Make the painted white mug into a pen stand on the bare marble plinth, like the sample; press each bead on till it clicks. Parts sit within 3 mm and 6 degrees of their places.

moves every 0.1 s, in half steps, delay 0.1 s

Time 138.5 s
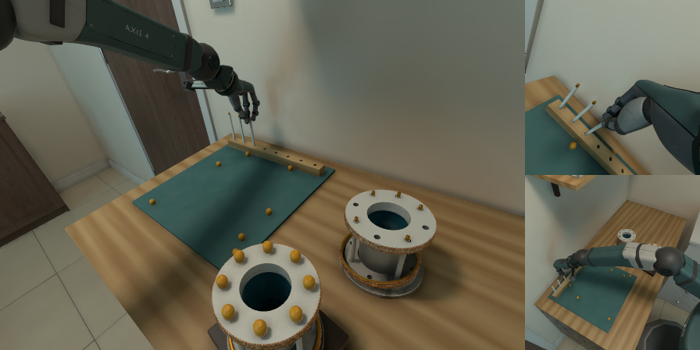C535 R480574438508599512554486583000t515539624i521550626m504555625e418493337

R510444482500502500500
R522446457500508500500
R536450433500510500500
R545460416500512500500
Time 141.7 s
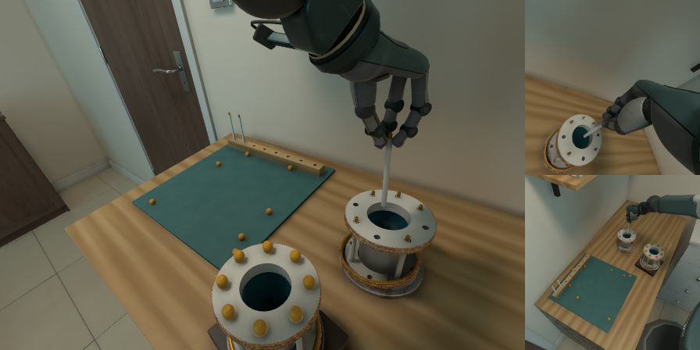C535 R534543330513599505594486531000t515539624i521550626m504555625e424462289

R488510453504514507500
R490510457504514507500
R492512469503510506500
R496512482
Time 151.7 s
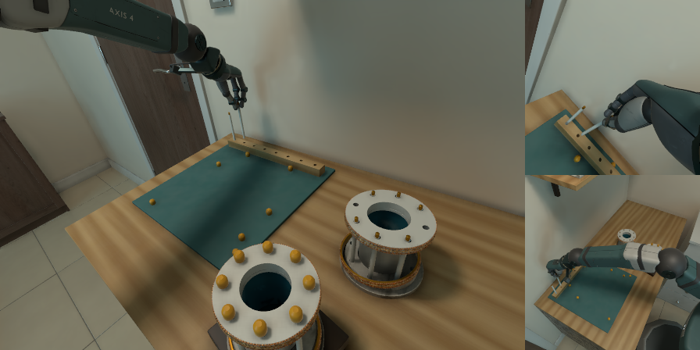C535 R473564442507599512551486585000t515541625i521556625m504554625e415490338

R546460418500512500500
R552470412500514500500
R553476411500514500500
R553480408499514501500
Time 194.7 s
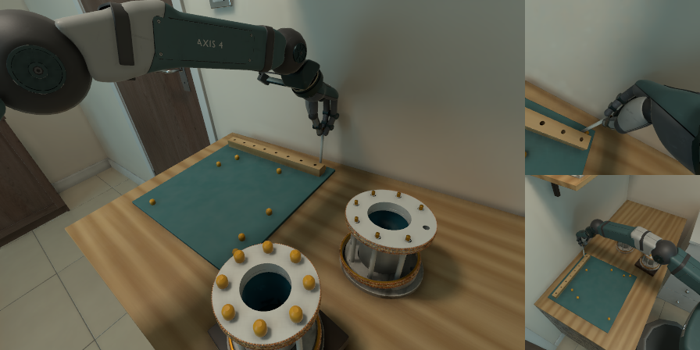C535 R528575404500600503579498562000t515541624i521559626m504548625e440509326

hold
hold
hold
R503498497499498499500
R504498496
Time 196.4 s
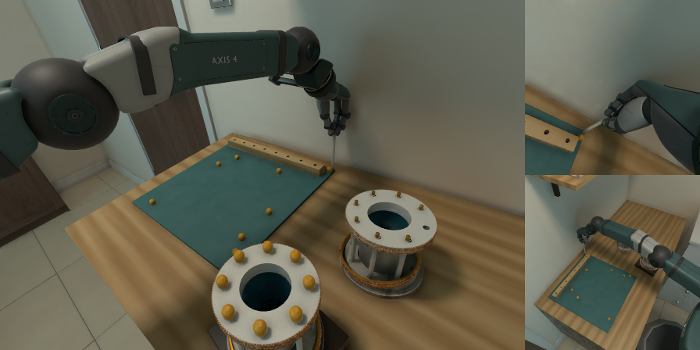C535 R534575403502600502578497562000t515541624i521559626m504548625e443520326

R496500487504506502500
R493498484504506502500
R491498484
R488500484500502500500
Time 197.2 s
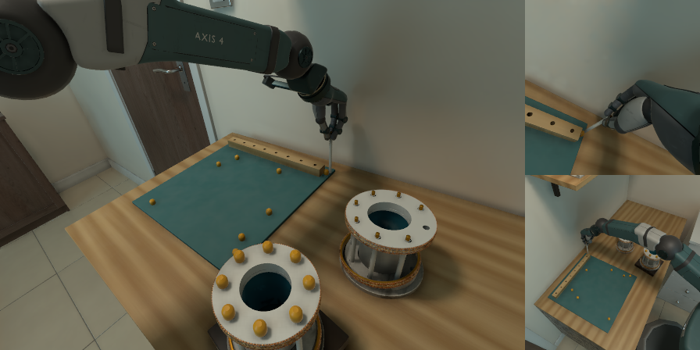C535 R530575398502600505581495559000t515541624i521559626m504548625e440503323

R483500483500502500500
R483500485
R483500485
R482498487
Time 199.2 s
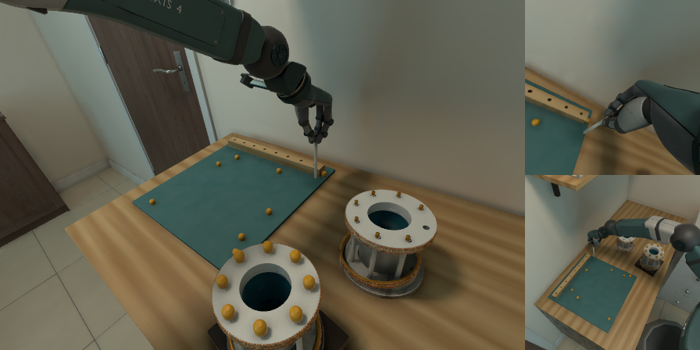C535 R521570389502600506582495557000t515541624i521559626m504548625e434486317

R537502542500498500500
R527506532
R516514520
R507520510
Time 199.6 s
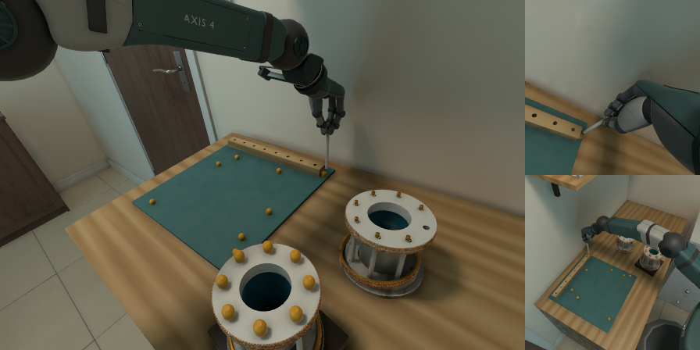C535 R529571397501600505582496558000t515541624i521559626m504548625e439500322

R503522503
R500516500
hold
R494498494
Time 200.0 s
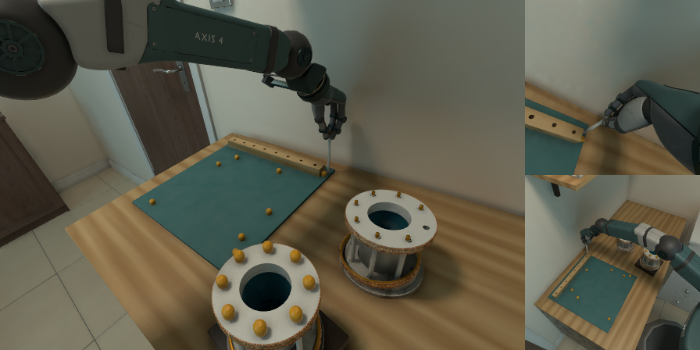C535 R530575399501600506581496558000t515541624i521559626m504548625e440504323

R490498490
R489500486
R490500487
R490500487
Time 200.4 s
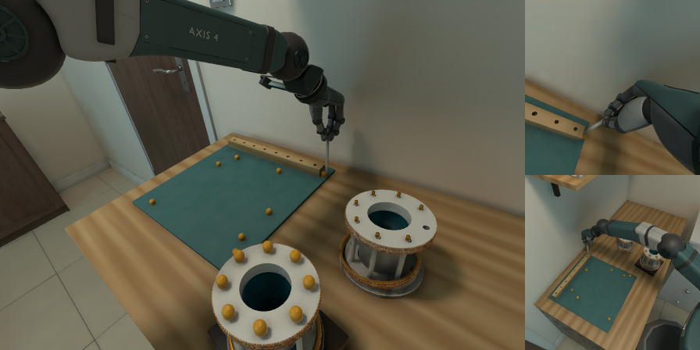C535 R528575397502600506582495558000t515541624i521559626m504548625e439500322

R489500488
R488500487
R489498488
R489500488
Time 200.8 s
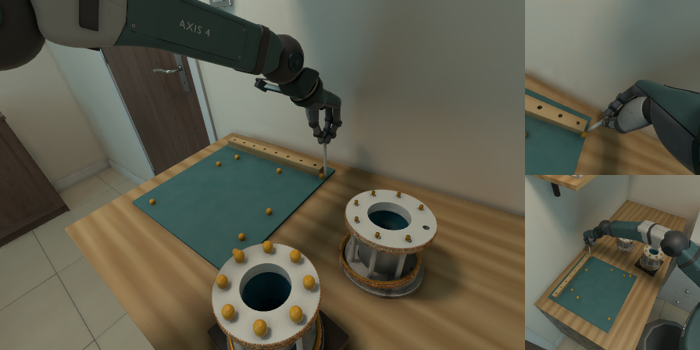C535 R526575394502600506582495558000t515541624i521559626m504548625e438495321

R489500488
R489500488
R488500490
hold
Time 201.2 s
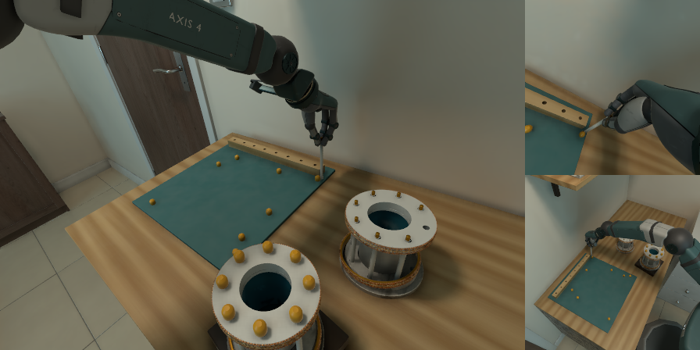C535 R523575392502600505582495558000t515541624i521559626m504548625e436490319

hold
hold
R506486500500502500500
R511470497
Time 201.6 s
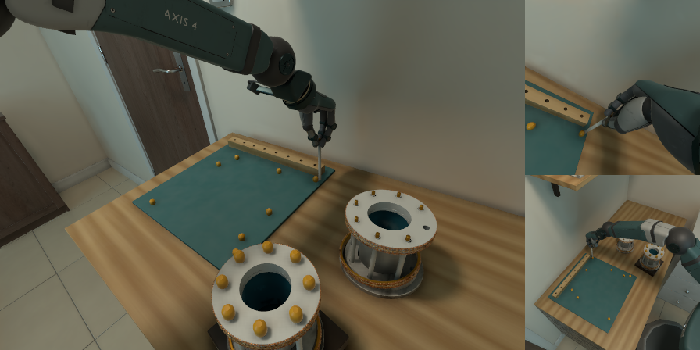C535 R522575391502600505582495558000t515541624i521559626m504548625e436490319

R510452485500502500500
R508440468500504500500
R510434444500508500500
R515438423500510500500
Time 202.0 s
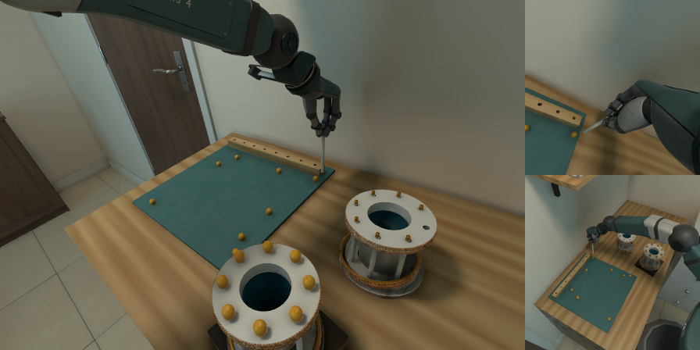C535 R525564387502600506583495555000t515541624i521559626m504548625e434483314

R519446410499512501500
R519452404499514501500
R519456404500514500500
R519456404500514500500
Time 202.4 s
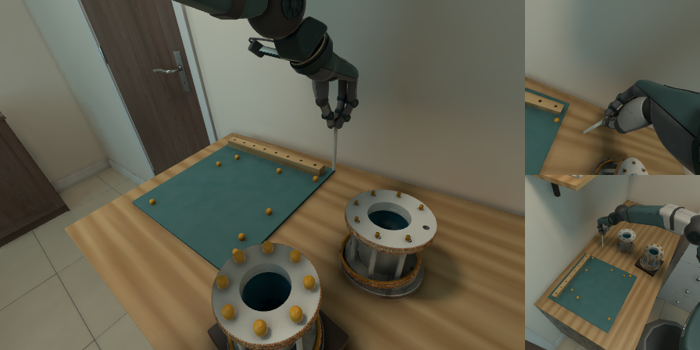C535 R528554370502600505588496548000t515541624i521559626m504548625e431475306

R521458403499514501500
R521458403499514501500
R519462404499514499500
R518468409499514499500
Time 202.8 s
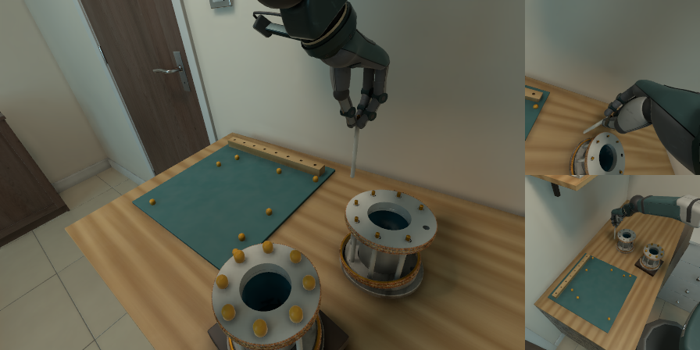C535 R531545350503600505592496538000t515541624i521559626m504548625e428467297

R516482418499512501500
R514498434499510501500
R510512458500506500500
R505518479
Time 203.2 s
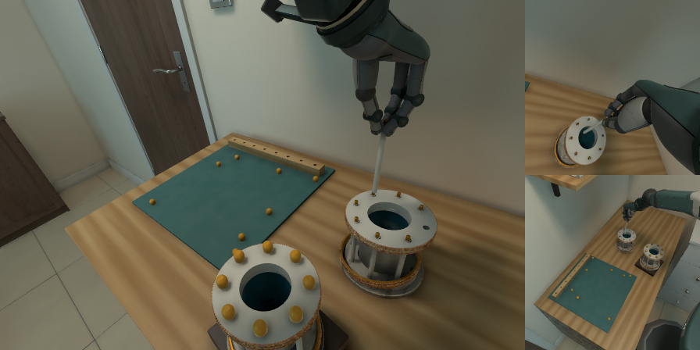C535 R534540333503600504595496530000t515541624i521559626m504548625e426464291

R503514492500502500500
hold
hold
hold
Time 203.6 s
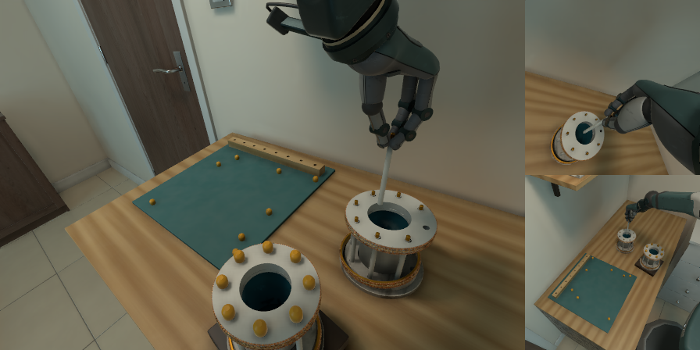C535 R535543330504600504596495528000t515541624i521559626m504548625e427464290

hold
R519504488500502500500
R536506477499504501500
R550508472499506501500
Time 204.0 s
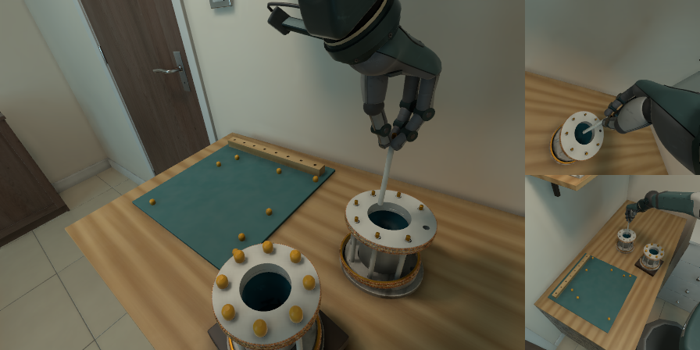C535 R536543329504600504596495527000t515541624i521559626m504548625e428465290

R552510470499506501500
R545508471500506500500
R535508478500506500500
R520510486
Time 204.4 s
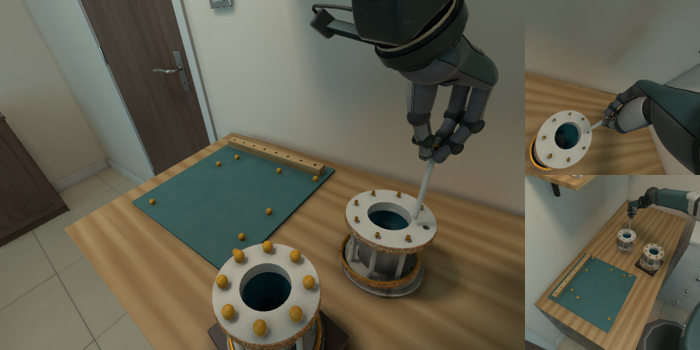C535 R546545323502600503597497523000t515541624i521559626m504548625e435471289

R510512493
R503512497
R500512500
R500512500
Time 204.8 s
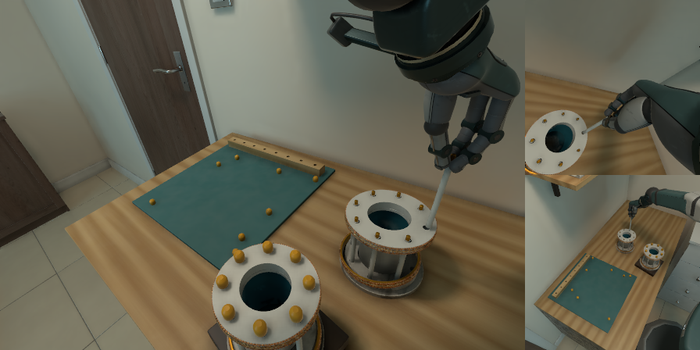C535 R549548321502600503598497522000t515541624i521559626m504548625e438474289

R500510500
R500506500
hold
hold
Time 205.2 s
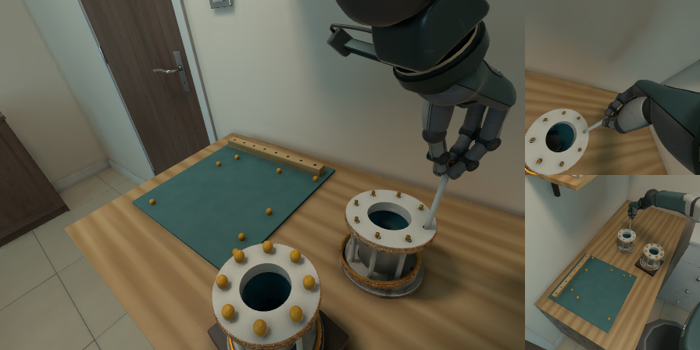C535 R549550321503600503598497522000t515541624i521559626m504548625e438474289

R499522499
R499546499
R500564500
R499570501
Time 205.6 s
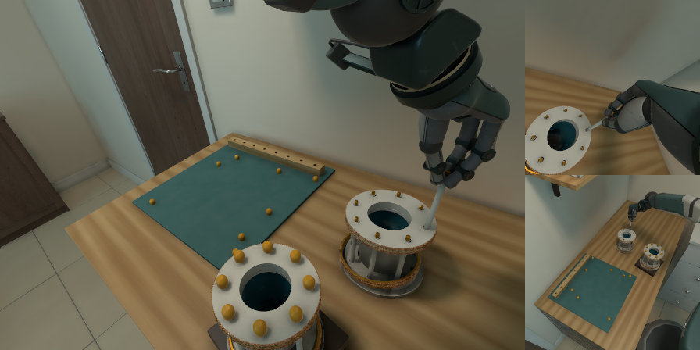C535 R549554321503600503598497522000t515541624i521559626m504548625e439475289

R499564501
R497554500
R499536499
R500522500
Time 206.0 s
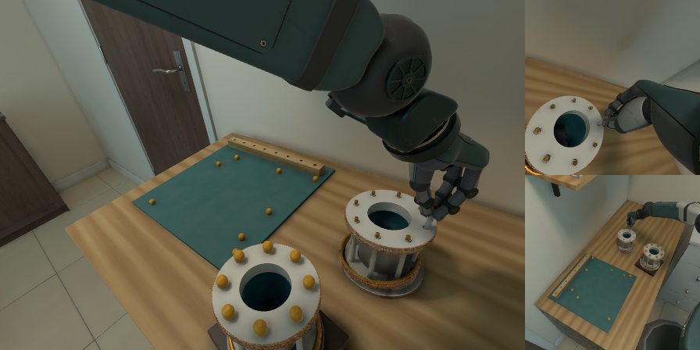C535 R549569321502600503598497522000t515541624i521559626m504548625e443480290

R500514500
R500512500
R500510500
R500510500
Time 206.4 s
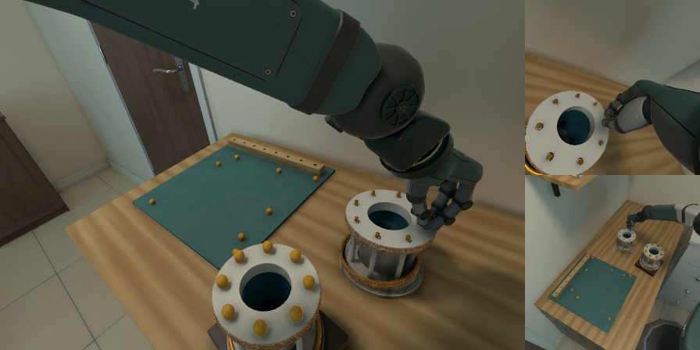C535 R549572321503600503598497522000t515541624i521559626m504548625e443481290

R499508499
R496504498500500497500
hold
hold
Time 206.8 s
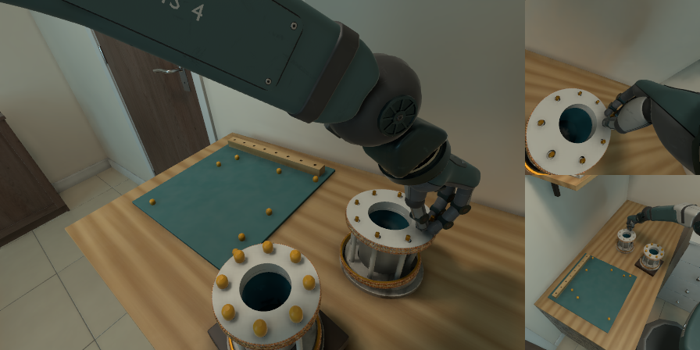C535 R548573321503600503598496522000t515541624i521559626m504548625e443481290

hold
hold
hold
hold
R500498500t500501500i500499500
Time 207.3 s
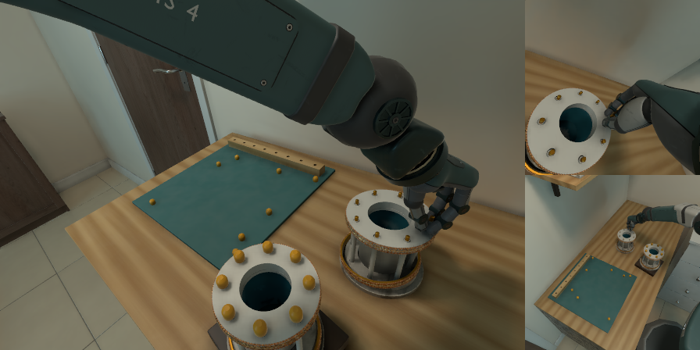C535 R548573321504600503597496522000t515541624i521559626m504548625e443481290

Rt500498500i500502500m500502500
Rt500496500i500504500m500504500
Rt500492500i500508500m500513501
Rt500490500i500508500m500515500
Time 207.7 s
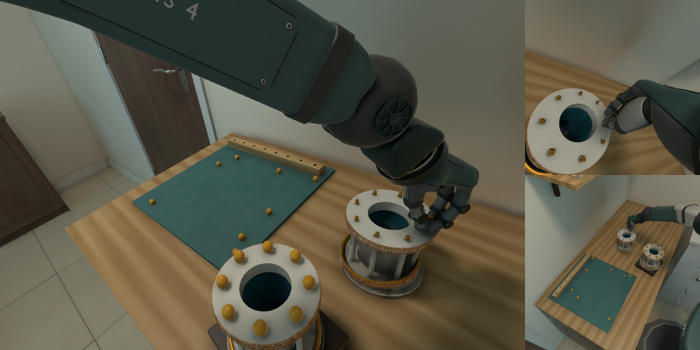C535 R548573321504600503597496522003t515538624i521561626m504551625e443481290

Ri500502500m500511500
hold
Rt500498500
hold
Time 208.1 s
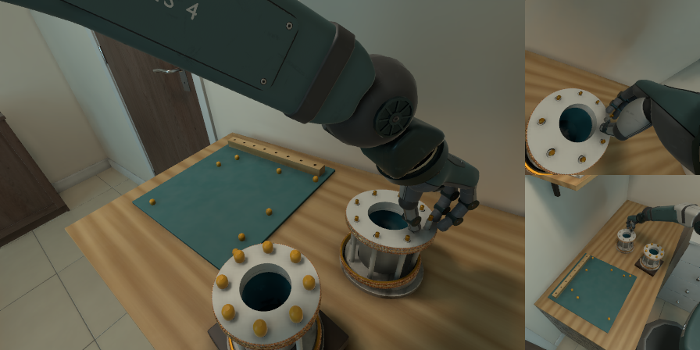C535 R548573321504600503597496522021t515529624i521565626m504565625e443481290

hold
R500498500
hold
R500496500
R500496500
hold
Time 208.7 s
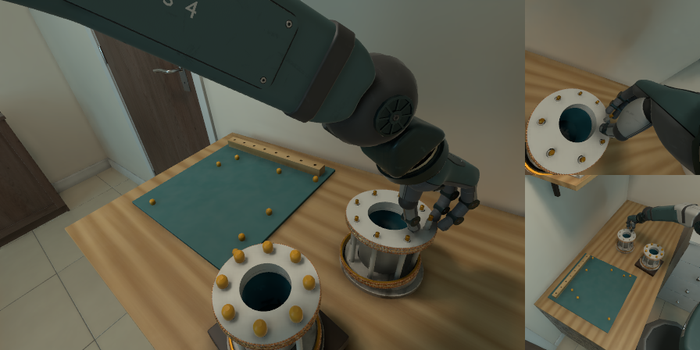C535 R548573321504600503597496522021t515529624i521565626m504565625e443480290

hold
R503498503t500504500i500496500m500497500
R506498506t500505500i500494500m500495500
Rt500505500i500494500
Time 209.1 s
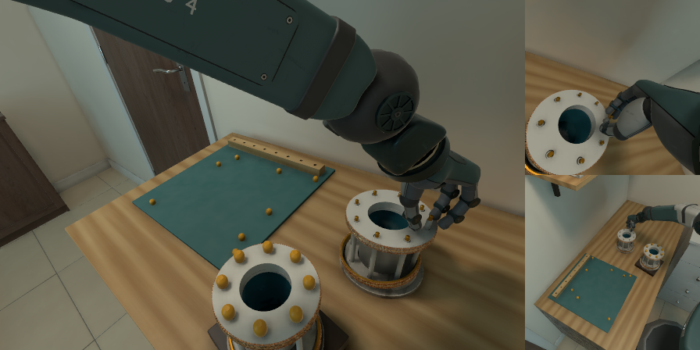C535 R549572322504600503597496522015t515532624i521562626m504562625e443481290

R501500501500500500500t500505500i500494500m500495500
Rt500504500i500494500m500495500
Rt500505500i500493500m500495500
Rt500505500i500494499m500495500
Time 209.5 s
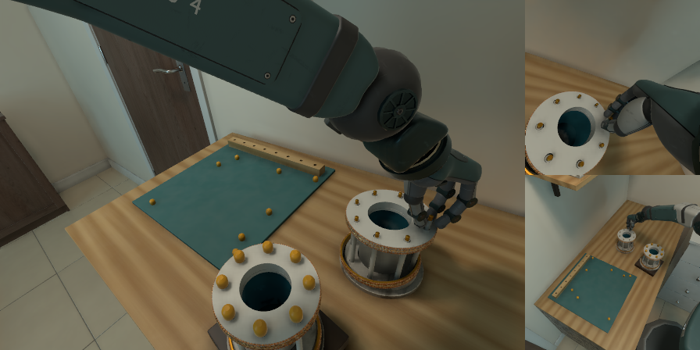C535 R549572322504600503597496522005t515537625i521555626m504557625e443481290

Rt500505500i500496499m500495500
Rt500501499i500497499m500500499
Rt500501499m500501499
hold
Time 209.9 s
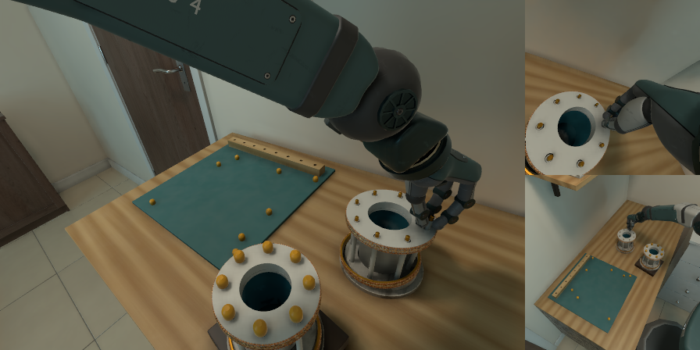C535 R549572322504600503597496522000t516539625i521551626m504554625e443481290

Ri500499500
hold
hold
Ri499498499m500499500
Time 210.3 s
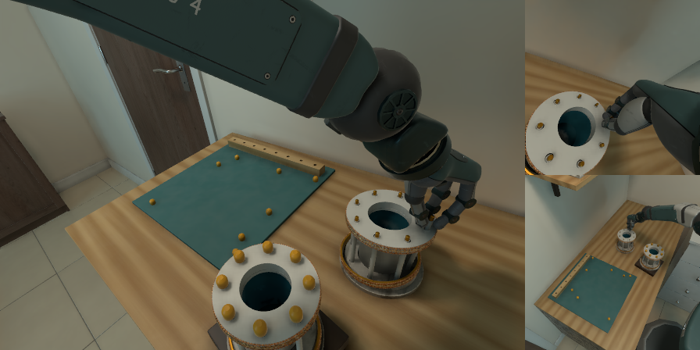C535 R549572322504600503597496522000t515539624i522551626m504555625e443481290

hold
hold
R500492500
R500484500
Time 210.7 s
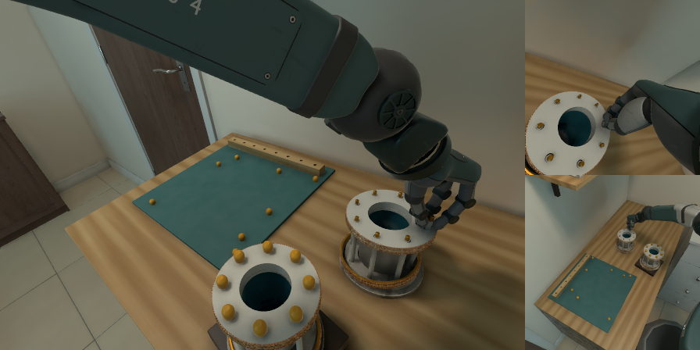C535 R549572322504600503597496522000t515538624i521550625m504555625e443481290

R500480500
R500482500
R500482500
R500484500i501500500
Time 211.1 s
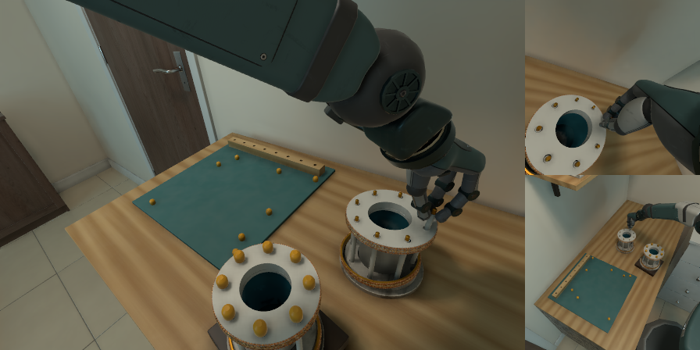C535 R549568322504600503597496522000t515538624i521550625m504555625e442480290

R500490500
hold
hold
R500486500i499500500
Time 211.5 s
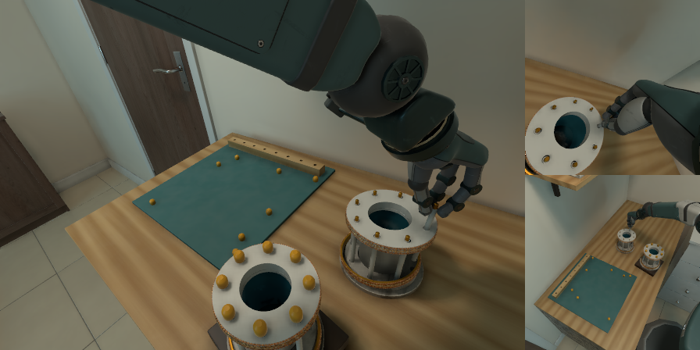C535 R549567322504600503597495522000t516539624i522550625m504555625e442479290

R500470500
R500462500
R500462500i500499500
R500462500t499502500
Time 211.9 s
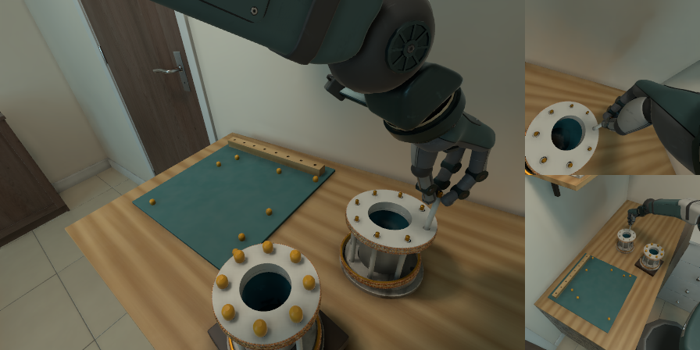C535 R549559322504600503597495522000t515539624i521551626m504555625e440476289

R501462499
R503462500
R501462501
R500464500
